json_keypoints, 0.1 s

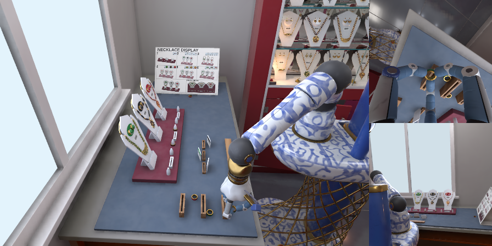R 440 387 923, 0 0 -100, 100 1 0, 17, tips 0 -16 132, 15 8 132, -14 8 132. Base. Camera 563 904 1602, 5 -83 -55, -100 -6 -1
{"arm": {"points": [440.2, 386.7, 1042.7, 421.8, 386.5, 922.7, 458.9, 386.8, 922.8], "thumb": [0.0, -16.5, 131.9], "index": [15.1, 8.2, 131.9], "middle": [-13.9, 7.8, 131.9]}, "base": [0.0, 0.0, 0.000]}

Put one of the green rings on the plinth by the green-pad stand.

{"arm": {"points": [479.7, 355.0, 1062.7, 468.7, 354.6, 942.7, 491.0, 355.4, 942.7], "thumb": [0.0, -10.9, 128.5], "index": [6.4, 3.7, 126.6], "middle": [-5.9, 3.6, 126.9]}}
